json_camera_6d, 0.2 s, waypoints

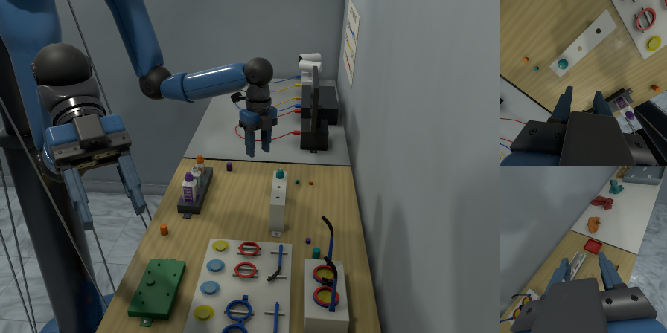R -171 54 558, 42 85 -32, -86 25 -45, 54. L 22 -48 1261, 0 87 49, -84 27 -47, 41. Base. Camera 766, 0 -87 -49
{"right": {"position": [-0.171, 0.054, 0.558], "rotation": [0.298, -0.464, -0.834, -0.859, 0.252, -0.446], "gripper": 0.054}, "left": {"position": [0.022, -0.048, 1.261], "rotation": [0.541, 0.414, -0.732, -0.841, 0.267, -0.470], "gripper": 0.041}, "base": [0.000, 0.000, 0.000]}

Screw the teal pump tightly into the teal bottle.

{"right": {"position": [-0.171, 0.054, 0.558], "rotation": [0.298, -0.464, -0.834, -0.859, 0.251, -0.446], "gripper": 0.054}, "left": {"position": [0.057, -0.044, 1.267], "rotation": [0.859, 0.252, -0.445, -0.511, 0.422, -0.748], "gripper": 0.041}, "base": [0.000, 0.000, 0.000]}
